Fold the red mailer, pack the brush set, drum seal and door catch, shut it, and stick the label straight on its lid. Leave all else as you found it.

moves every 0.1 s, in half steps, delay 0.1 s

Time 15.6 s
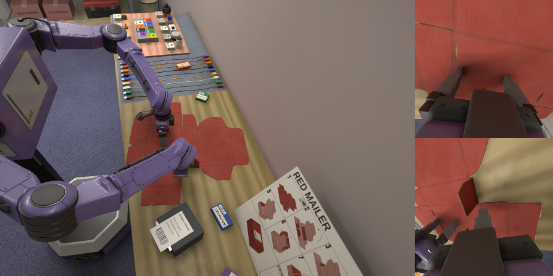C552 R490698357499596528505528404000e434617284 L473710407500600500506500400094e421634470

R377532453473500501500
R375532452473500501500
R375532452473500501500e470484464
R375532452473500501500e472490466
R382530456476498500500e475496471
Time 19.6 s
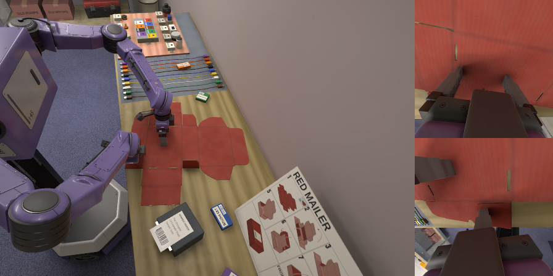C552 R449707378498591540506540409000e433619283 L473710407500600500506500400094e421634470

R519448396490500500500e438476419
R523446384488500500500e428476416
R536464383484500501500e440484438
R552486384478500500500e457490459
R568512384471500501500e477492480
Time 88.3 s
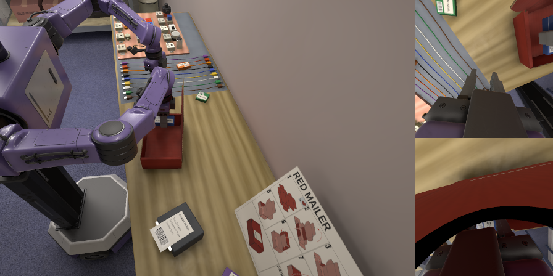C552 R473695412499600500506500400044e456624332 L464675457509600500455504411033e395613511

R501578496e497542506
R502544498e497528504
R500524498
hold
hold
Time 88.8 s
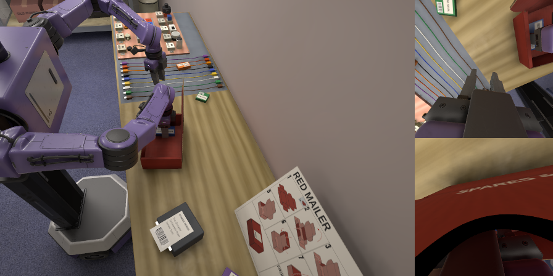C552 R473708412500600500506500400044e456631333 L464675457509600500455504411033e395612511

hold
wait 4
R498498498
hold
hold
hold
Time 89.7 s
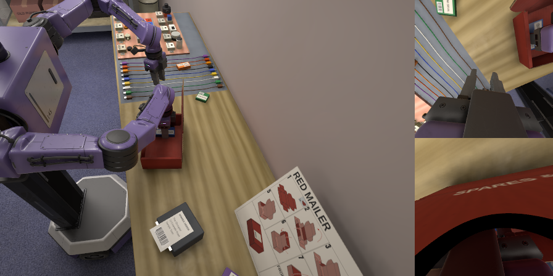C552 R473708411500600500506500400044e456630332 L464675457509600500455504411033e395612511

R500500500500500500510 L538518513500498502540
R500492500500500500506 L579536525499496504540
R502454500 L611550537499494506540e574516463
R502410500 L625556539499494506516e582522454
R502372500 L627556542499494506500e587530445
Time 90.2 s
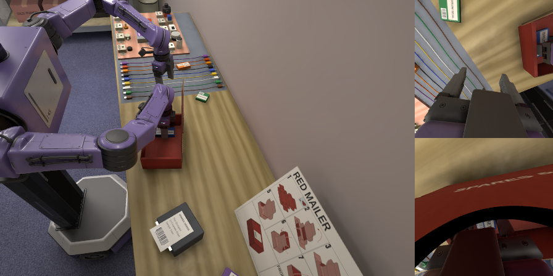C552 R473705411500600500506500400050e456627332 L476680461506600500457503410084e405614506

R499360496 L625556539501494504500
R497376473498494500500 L625556539501494504500
R497402449498490500500e500444447 L625556539501494504500
R498438422498486498500e498468420 L617552538500494502500
R499466406498482498500e497486408 L606546532500494502500
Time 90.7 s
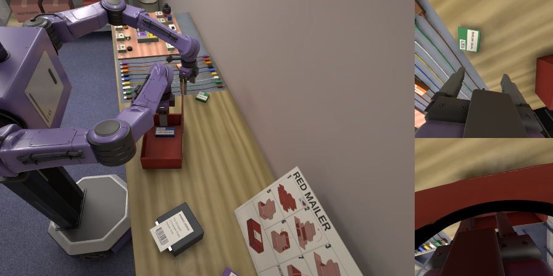C552 R473681407501600500509500400050e456614323 L501692470501600500461500408084e423621490

R499484394498480498500e492494401 L587538526
R498492380498478498500e483502383 L556526516
R496494367498474498500e471504369 L529514509
R494494357499472496500e460506364
R495492351499472496500e446506362
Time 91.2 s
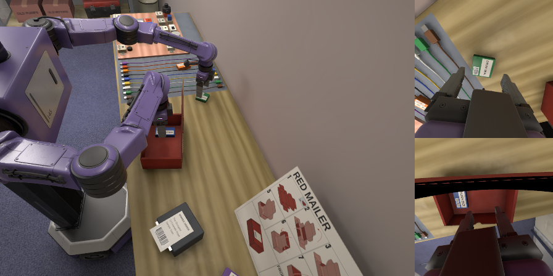C552 R473678384503600500524499403050e452614300 L515698474500600500463499407084e432628475

R495492349497472495500e435510366
R495494349497472495500e423516368 L500500500500498500500
R495494349497472495500e413516378
R495494349496472497496e402522382
R493494348496472497500
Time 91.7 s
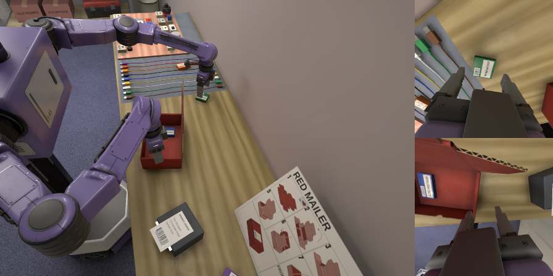C552 R473676354507600501543498410050e437617273 L515698474500600500464500407084e432628475

R495494361496474497496
R496498402498480498496
R498500447498488500496
R500500480498496500496
R501500494498500500496
